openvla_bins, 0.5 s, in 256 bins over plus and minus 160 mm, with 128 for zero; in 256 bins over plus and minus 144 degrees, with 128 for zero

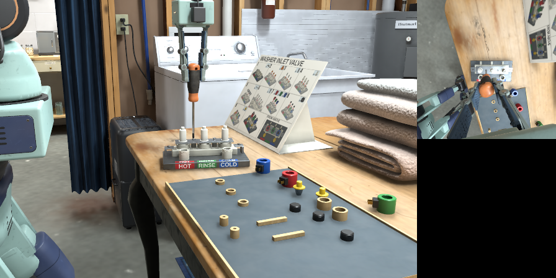R -40 -174 1099, 0 97 25, 93 -10 36, 32. Camera 1112, 0 -97 -25

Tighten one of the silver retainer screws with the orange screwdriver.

129 126 129 128 87 117 0
